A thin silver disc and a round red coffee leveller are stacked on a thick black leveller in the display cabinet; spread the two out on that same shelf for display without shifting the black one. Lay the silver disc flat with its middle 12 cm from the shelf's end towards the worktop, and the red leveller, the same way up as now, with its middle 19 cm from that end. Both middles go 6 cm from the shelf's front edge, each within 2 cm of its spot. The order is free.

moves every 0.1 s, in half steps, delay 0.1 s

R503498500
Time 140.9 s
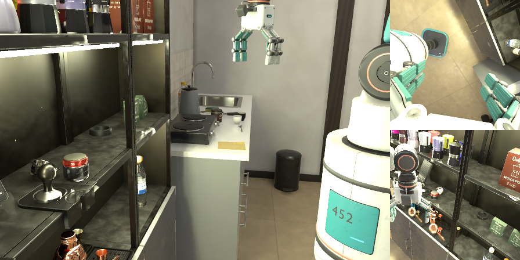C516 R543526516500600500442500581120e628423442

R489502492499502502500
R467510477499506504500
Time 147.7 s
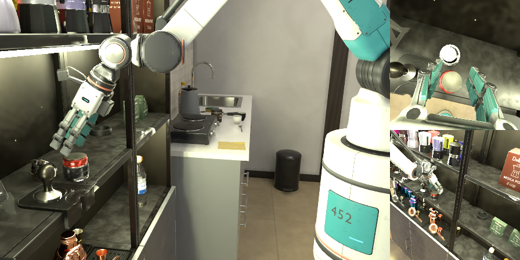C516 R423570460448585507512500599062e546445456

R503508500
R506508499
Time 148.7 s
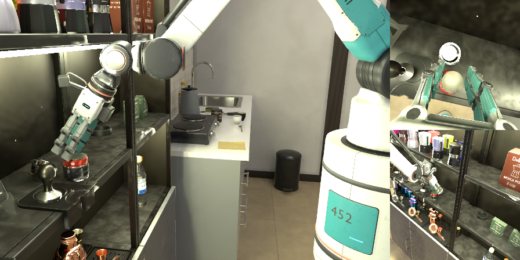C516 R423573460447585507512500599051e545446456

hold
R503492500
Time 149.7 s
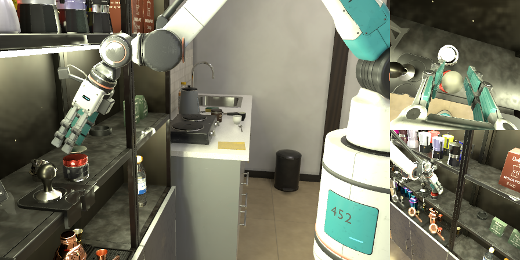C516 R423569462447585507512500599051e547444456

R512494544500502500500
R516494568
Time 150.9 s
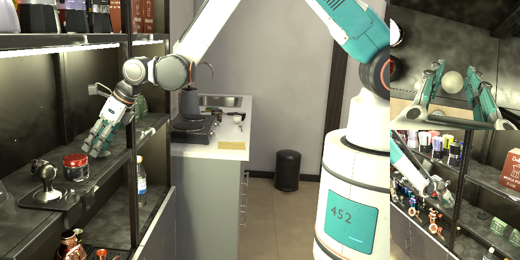C516 R429585496447584510518500598051e541451472

R506506499500500500510
R504502498500500500508
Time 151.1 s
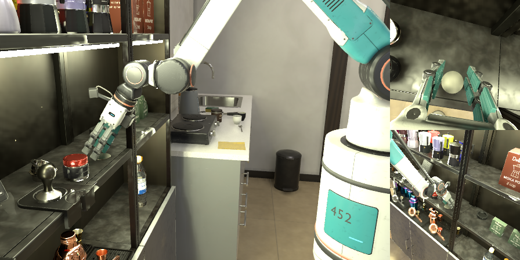C516 R429586496447585510518500598051e540452472

hold
hold
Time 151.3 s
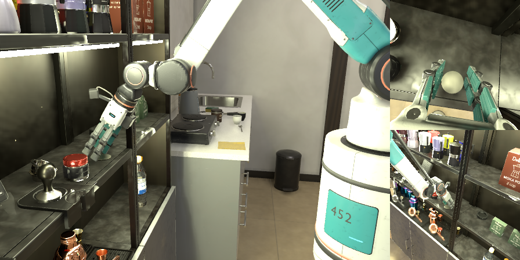C516 R429586495447585510518500598059e540452472

hold
R503496500
hold
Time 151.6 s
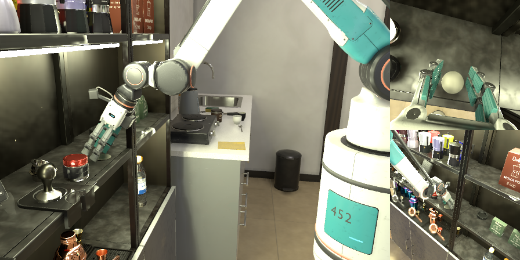C516 R429586495447585510518500598059e540452472

hold
R504476498
R503454492500500500503
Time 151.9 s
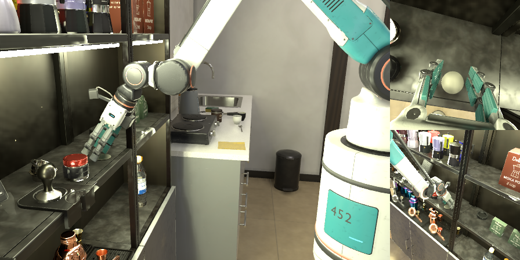C516 R429583495448585510518500598059e541451472

R502432471500498500500
R499422449500498500506
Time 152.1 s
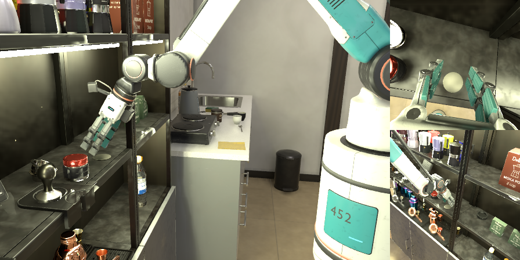C516 R429575491448585509517500599065e545447470

R497434425500498500500
R495456408
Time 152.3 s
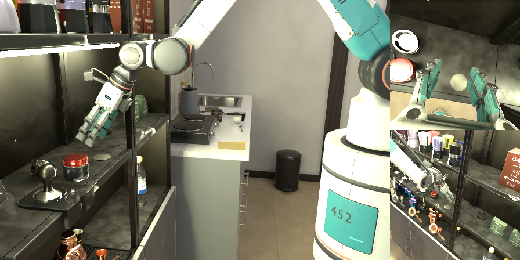C516 R429570485448585509517500599065e549443466

R492478398500498503503
R492494398500496503500
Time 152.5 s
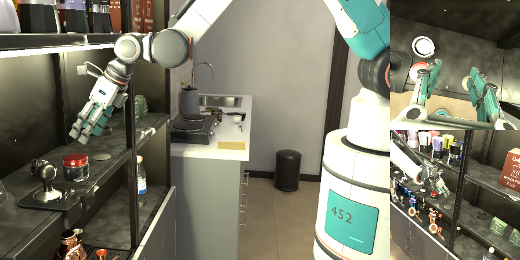C516 R427568471447585509516500599068e550442461

R495502414
R498504436
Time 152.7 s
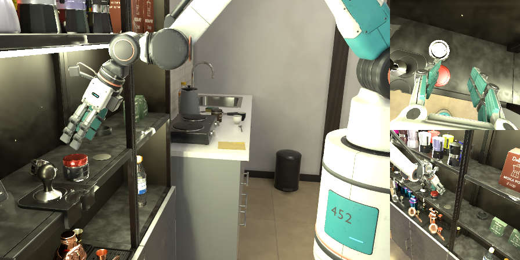C516 R426568464447584508515500599068e549442457

R501502466
R504498488498498499500
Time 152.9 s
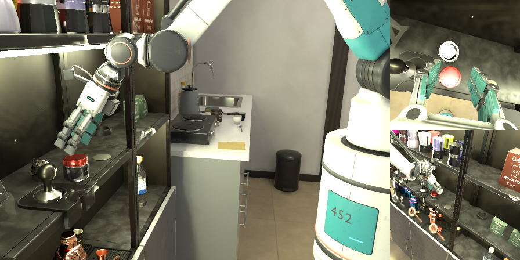C516 R426569459447584508515500599068e549443455

hold
hold
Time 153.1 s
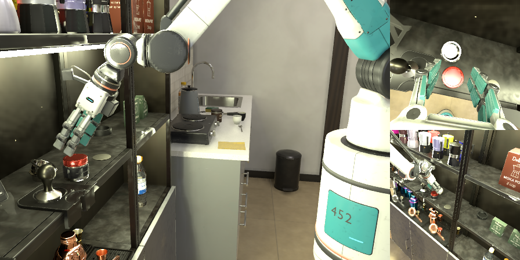C516 R426569459448585508514500599068e549443455

R493504502
R485512504
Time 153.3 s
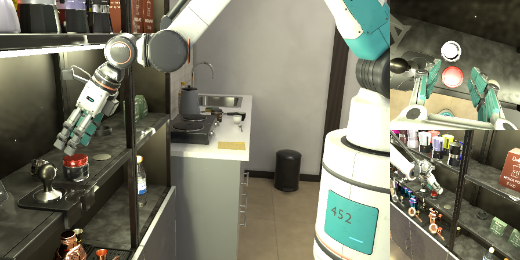C516 R425570459448585507514500599068e548443455

R488518503
R499520502500500500496
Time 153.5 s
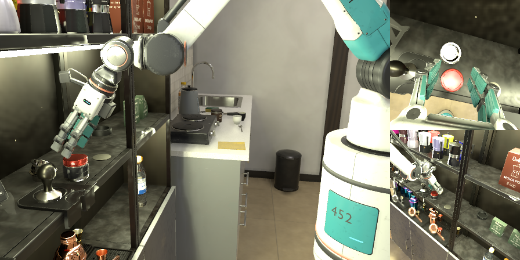C516 R423572460448585507514500599068e545445455

R504514501
R506506499
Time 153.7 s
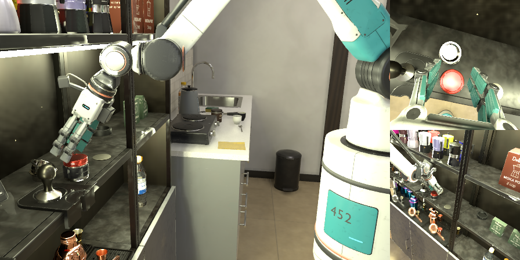C516 R423574460448585507514500599068e544446455

R504502498
hold
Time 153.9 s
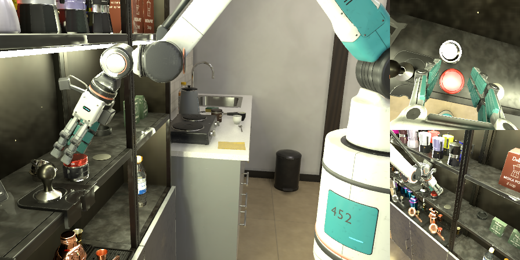C516 R423575460448585507514500599068e544447455

R503496500
R503496500500500500485
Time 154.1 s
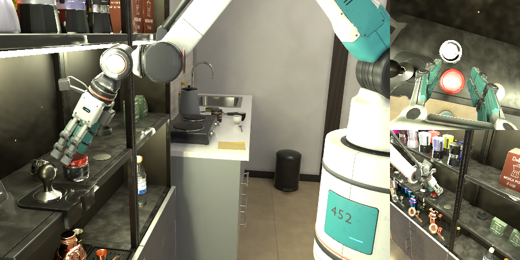C516 R423575460448585507514500599064e544447455

hold
hold
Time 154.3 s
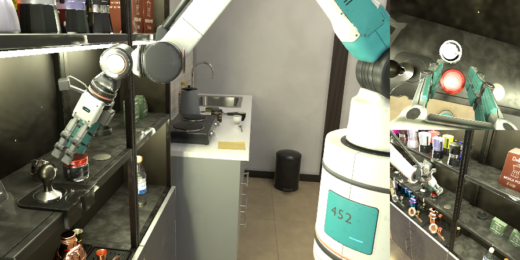C516 R423575460448585507514500599057e544447455

hold
R503496500502500501494
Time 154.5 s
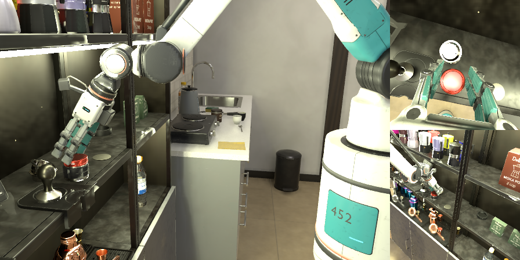C516 R423575460448585507514500599057e544447455

R503492500
R504486501
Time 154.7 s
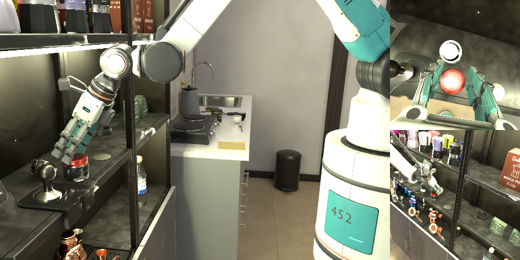C516 R423574460448585508514500599057e544447455

R505480504
R505480504
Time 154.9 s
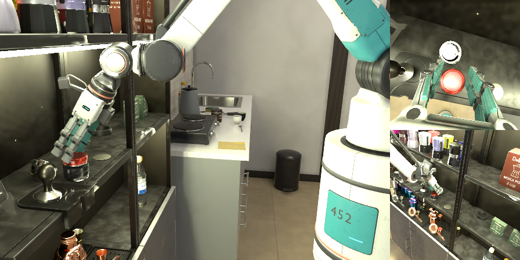C516 R423573460448585508514499599057e545446455

R505486504
R504492501
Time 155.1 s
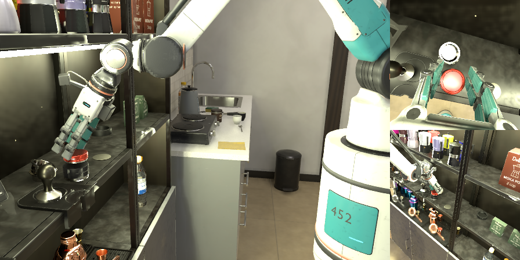C516 R424572461448585508514500599057e546445456

hold
hold
hold
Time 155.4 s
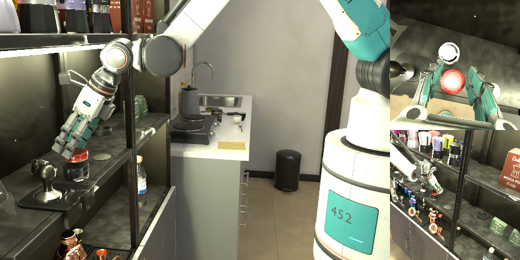C516 R423572461447585508514500599057e546445456

R507494520
R512494544499502502500
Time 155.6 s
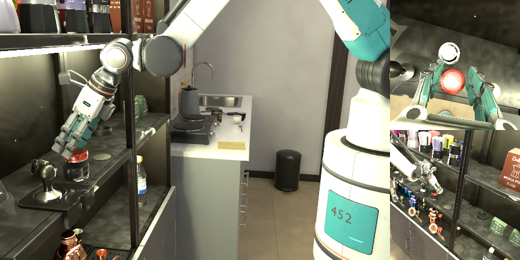C516 R424571462447585508514499599057e546445456

R517494560
R518496566500502500500
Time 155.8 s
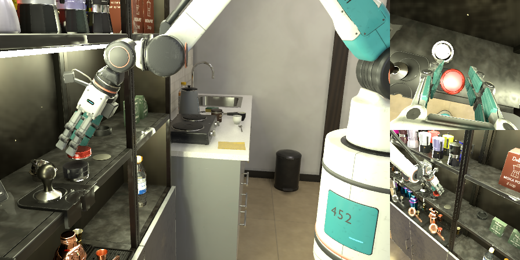C516 R425571469447584508515500599057e547444459

R516508562
R513522552
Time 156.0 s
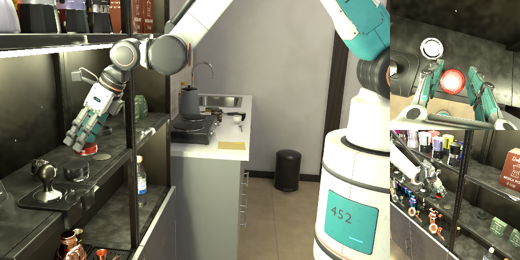C516 R427572476447585508515500599057e547445462

R508532529501502498500
R505536506
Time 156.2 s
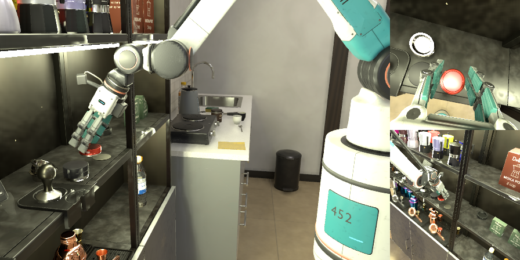C516 R427576480447585508516500599057e545447464

R502532497
R504524495
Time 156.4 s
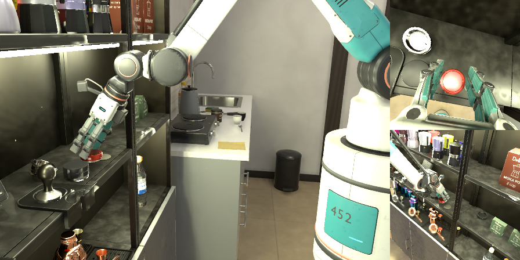C516 R427581480448585509516500599057e542449464

R506514499
R504508501499500502510
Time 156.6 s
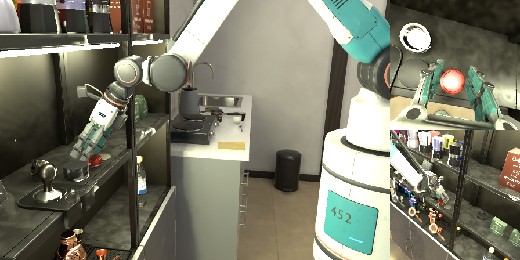C516 R427583480448585509516500599057e541450464

R503502500499500502505
hold
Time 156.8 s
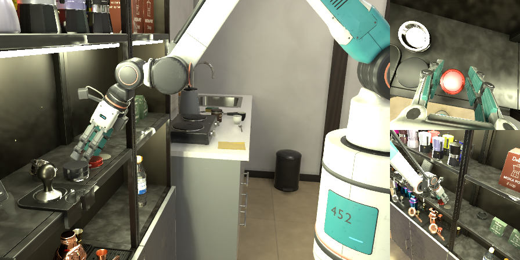C516 R427584480447585508516500599067e540450464

hold
hold
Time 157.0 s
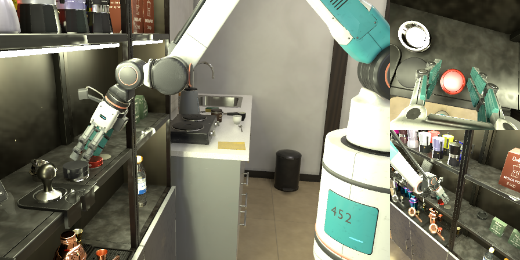C516 R427584480447585508516500599062e540451464

hold
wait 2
R508482499
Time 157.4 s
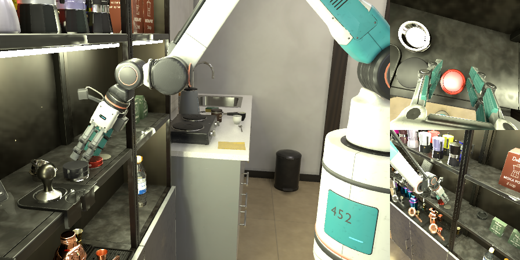C516 R427584480447585508516500599062e540451464

R514466498
R528448496
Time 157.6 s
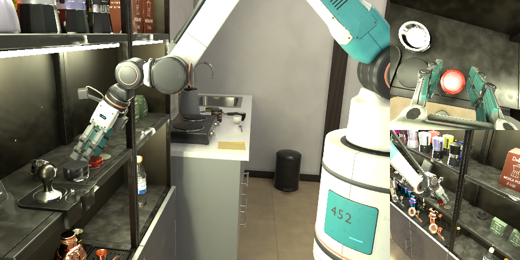C516 R428581479447585508516500599062e543448464

R540434493500500500513
R554436491
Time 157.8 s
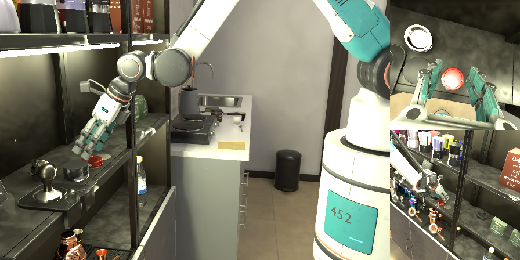C516 R431575479448585508516500599062e549443463

R566448490500500500535
R574462488
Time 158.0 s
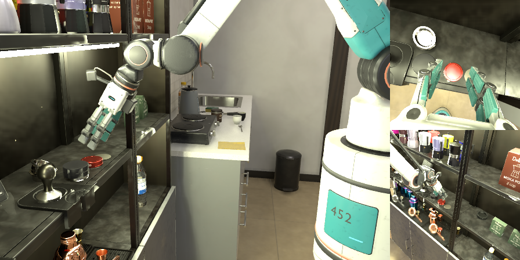C516 R437569478448585508516500599073e556438462

R577472488500500500527
R567482488
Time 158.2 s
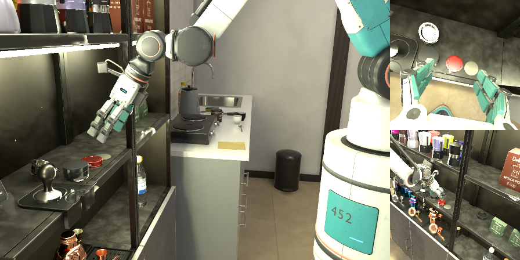C516 R445565477448585508516500599100e563434461

R553488490
R529494495
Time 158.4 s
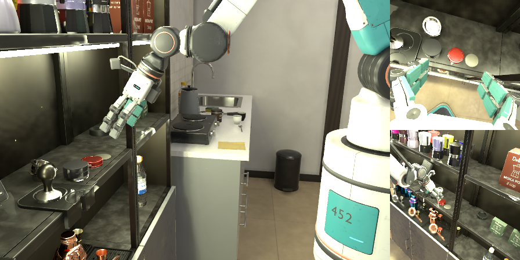C516 R452564475448585508516500599110e567431461

hold
hold
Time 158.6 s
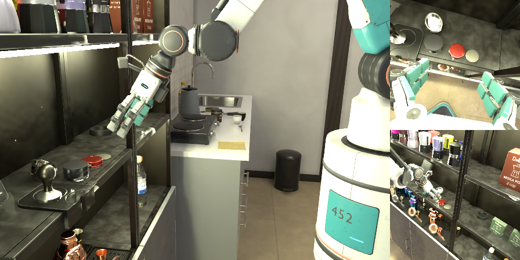C516 R455564475448585508516500599110e568431461

hold
hold
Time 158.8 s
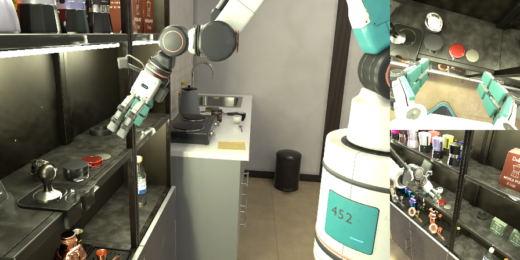C516 R454564475448585508516500599110e568431461

hold
hold
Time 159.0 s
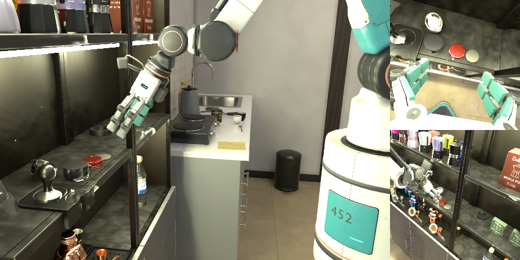C516 R454564475448585508516500599110e568431461

hold
hold
